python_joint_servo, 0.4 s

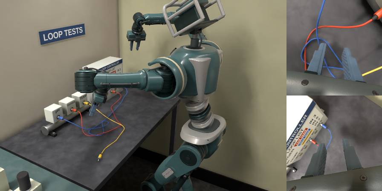R joints 129 29 -111 92 -81 89 -89, 522 -167 1151, 34 -21 -91, -55 -83 -1, 30. L joints 99 56 -115 119 -117 82 -63, 442 293 904, 27 30 -91, 75 -66 1, 30. Torso joints 390. Base. Camera -452 1035 1524, 54 -73 -42, -80 -60 2
right.servo_j([2.246, 0.510, -1.932, 1.614, -1.410, 1.549, -1.553])
right.gripper.move(0.030)
left.servo_j([1.731, 0.975, -2.011, 2.082, -2.037, 1.424, -1.107])
left.gripper.move(0.030)
torso.move(0.390)
base.move(0.000, 0.000, 0.000)

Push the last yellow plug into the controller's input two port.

right.servo_j([2.331, 0.468, -1.916, 1.442, -1.335, 1.680, -1.616])
left.servo_j([1.704, 1.085, -2.024, 2.174, -2.035, 1.537, -0.825])
